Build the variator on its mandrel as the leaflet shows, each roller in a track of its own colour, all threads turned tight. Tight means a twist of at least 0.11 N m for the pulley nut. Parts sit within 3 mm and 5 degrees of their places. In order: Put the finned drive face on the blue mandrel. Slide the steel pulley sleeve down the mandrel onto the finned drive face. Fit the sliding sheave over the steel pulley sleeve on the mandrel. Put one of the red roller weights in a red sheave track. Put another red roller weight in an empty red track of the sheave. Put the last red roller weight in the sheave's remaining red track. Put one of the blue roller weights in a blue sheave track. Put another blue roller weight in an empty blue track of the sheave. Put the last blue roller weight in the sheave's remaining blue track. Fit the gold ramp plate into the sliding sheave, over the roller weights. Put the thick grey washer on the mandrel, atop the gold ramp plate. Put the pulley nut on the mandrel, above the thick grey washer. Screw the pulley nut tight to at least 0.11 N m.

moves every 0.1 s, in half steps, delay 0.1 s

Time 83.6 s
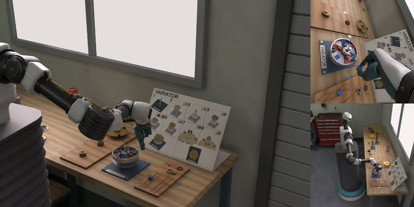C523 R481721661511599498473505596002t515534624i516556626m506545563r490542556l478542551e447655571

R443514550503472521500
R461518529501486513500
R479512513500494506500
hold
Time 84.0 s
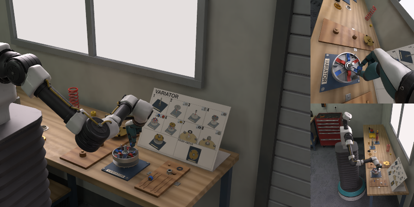C523 R473724668500600500459500591002t515534624i516556626m506545563r490543556l478542551e443668580

hold
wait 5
R497498500
hold
hold
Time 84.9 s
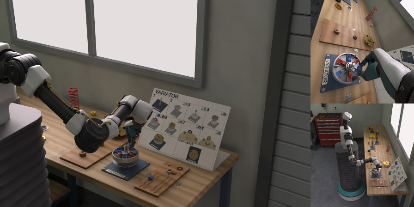C523 R472724668500600500460500591002t515534624i516556626m506545563r490543556l478542551e443668580

hold
R496502501500502500500
R494508502500504500500
R493516501
R496520501
R497524500
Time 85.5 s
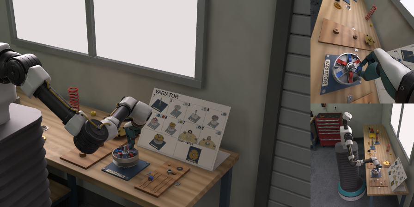C523 R472727668500600500461500592002t515534624i516556626m506545563r490543556l478542551e441670580

R498524501
R498522501
R498520501
R498512501
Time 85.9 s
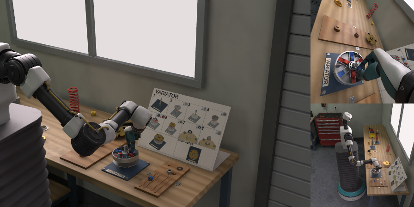C523 R472732668500600500461500592002t515534624i516556626m506545563r490543556l478542551e438673583

hold
hold
hold
Rt502506498i501495498
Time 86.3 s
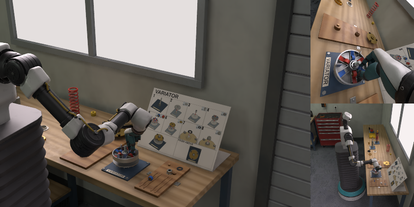C523 R472733668500600500461500592002t515534624i516556626m506545563r490543556l478542551e438674583

Rt500499500i500499500
Rt500498500i500502500
Rt500496500i500504500
Rt500492500i499511499m500500502r500499502l500499501
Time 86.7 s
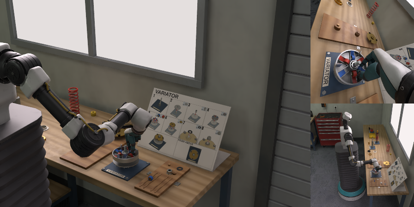C523 R472733668500600500461500592005t515531624i516558626m506545563r490543556l478542551e438674583

R498494501i499511499m500497504r500496503l500500503
R498476501t500498500i499507500m500499507r500499505l500499503
R500454497500502497500m500500504r500499504l501498506
R510440481499514493500m500500506r500501505
